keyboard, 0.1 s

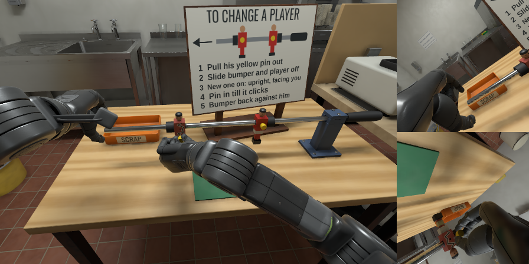R -47 309 388, -10 9 99, -81 57 -13, 6, tips 15 35 124, 24 57 126, 6 55 125, -10 41 57, -22 42 51. L -226 250 373, -4 88 46, 8 47 -88, 33, tips 15 -13 125, 15 -80 126, 6 -44 74, -10 -40 66, -22 -39 60. Camera 436, 0 59 81, 100 0 0

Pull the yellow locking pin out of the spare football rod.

R> d15 r5 s1 x6 ring 0 2 -1 L> x1
